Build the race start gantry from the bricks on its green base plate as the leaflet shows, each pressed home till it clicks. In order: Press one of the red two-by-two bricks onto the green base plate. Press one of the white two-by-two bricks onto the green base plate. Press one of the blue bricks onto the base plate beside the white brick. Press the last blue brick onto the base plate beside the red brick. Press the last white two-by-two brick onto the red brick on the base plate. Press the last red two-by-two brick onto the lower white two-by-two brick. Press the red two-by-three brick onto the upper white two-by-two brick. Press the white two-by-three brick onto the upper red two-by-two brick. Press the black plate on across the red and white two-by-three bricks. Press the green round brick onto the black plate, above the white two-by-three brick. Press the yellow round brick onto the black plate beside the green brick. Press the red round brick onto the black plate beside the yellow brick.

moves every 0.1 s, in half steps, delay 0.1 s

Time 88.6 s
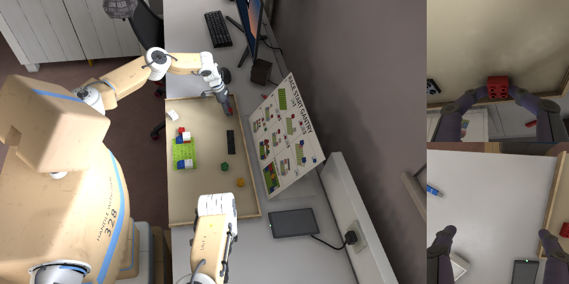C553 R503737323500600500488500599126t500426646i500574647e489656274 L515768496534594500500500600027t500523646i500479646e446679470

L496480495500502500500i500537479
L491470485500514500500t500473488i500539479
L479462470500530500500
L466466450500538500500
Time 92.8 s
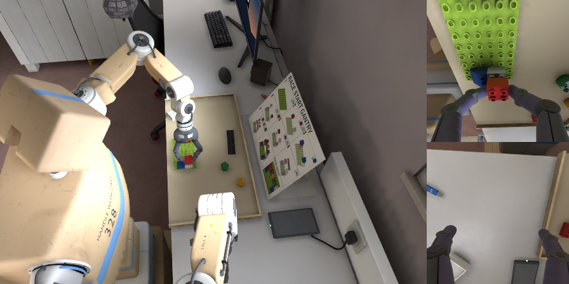C553 R503737324500600500488500599126t500426646i500574647e489656274 L472760424504594466599500511025t500521645i500480645e432669479

hold
hold
L497506500500502500500
L497512500
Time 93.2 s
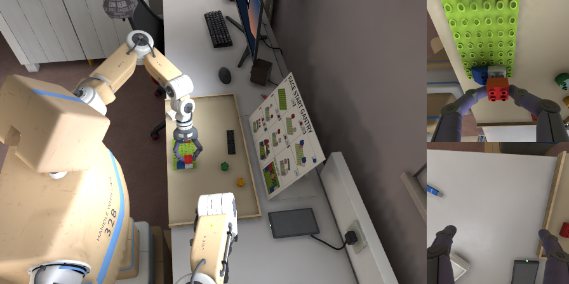C553 R503737323500600500488500599126t500426646i500574647e489656274 L472759424504594466599500511025t500521645i500480645e432669479

L497514500
L499512498
L497514500
L496518501
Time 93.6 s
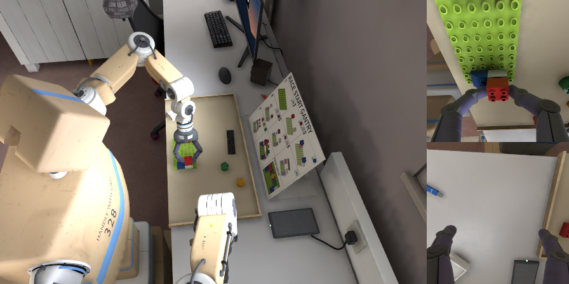C553 R503737323500600500488500599126t500426646i500574647e489656274 L472762424503594466600500510025t500521645i500480645e433670478

L496516501
hold
hold
L497508500t500486495i500521492
L499504498t500501500i500501500
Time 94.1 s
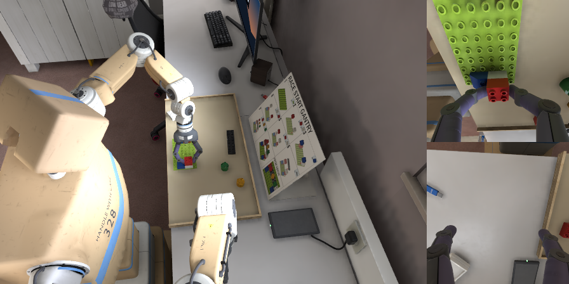C553 R503737323500600500488500599126t500426646i500574647e490656274 L472763424504594465600500510024t500521645i500480645e433671479

L499502498t500502500i500498500
L499498498t500504500i500496500
L499494498t500506500i500492501
L498486497t500507501i500490502
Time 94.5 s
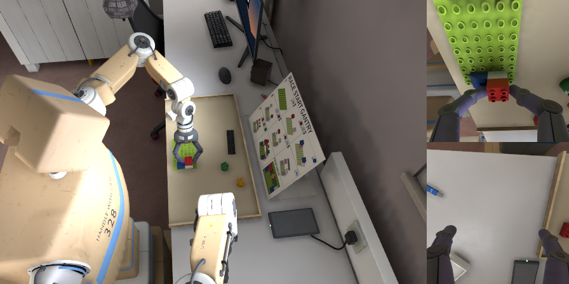C553 R503737323500600500488500599126t500426646i500574647e489656274 L472763424503594466600500510030t500525645i500478644e433671478

L498470497500496500500t500504501i500490503e497482502
L501454494503490500500i500495502
L513450477508470501500i500499500
L529456459512450503500i500501500
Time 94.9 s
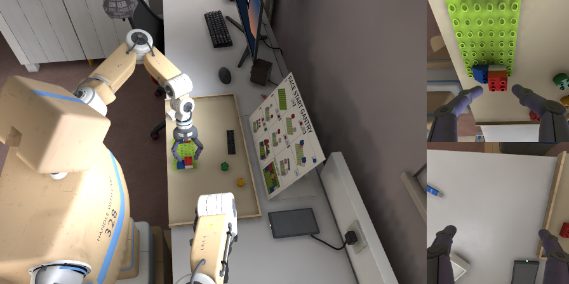C553 R503737323500600500488500599126t500426646i500574647e489657274 L473757423505594467599500515045t500530646i500468647e432668479

L544474443514440505500
L552492434513438507500i500501500
L556504429512436509500
L556508431512436509500
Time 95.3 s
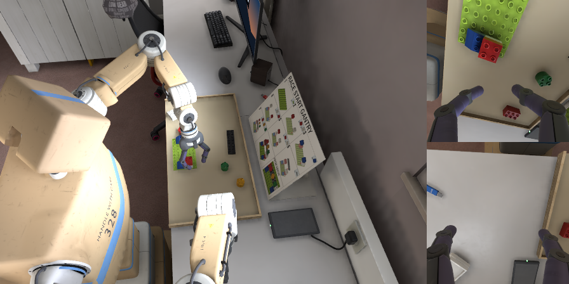C553 R503737323500600500488500599126t500426646i500574647e489656274 L483753412512597480584501555044t500530646i500470647e446663470

L556508431512436509500e589494393
L556506431510436510500
L556506431509438511500
L556508431507438512500
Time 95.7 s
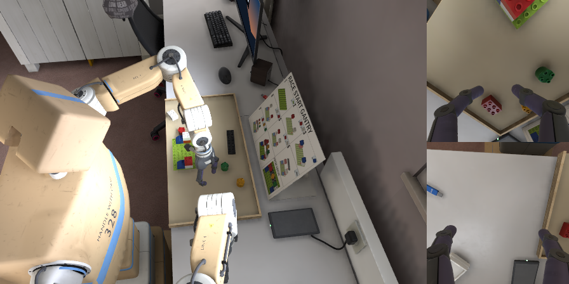C553 R503737323500600500488500599126t500426646i500574647e489656274 L495755398511599493551500586043t500530646i500470647e464662449

L556510431505436514500
L552516437504438512500
L538524455502452509500
L525528473501466504500
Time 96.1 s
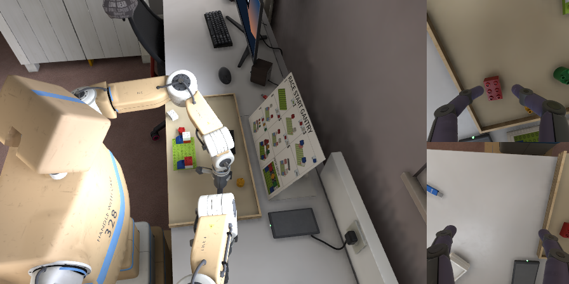C553 R503737323500600500488500599126t500426646i500574647e489656274 L506759385502600500510500600043t500530646i500470647e473667426

L510518490500482500500
hold
L498498501499500498500
hold
